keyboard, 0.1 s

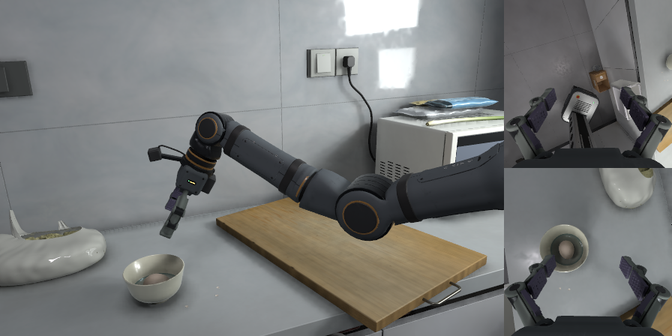R -196 321 748, -52 85 1, -12 -8 99, 106. L -149 171 95, -25 94 22, -2 -23 97, 106. Camera 464, -1 27 96, 100 5 0

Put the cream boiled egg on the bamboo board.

R> a6 f3 s12 k1 l1
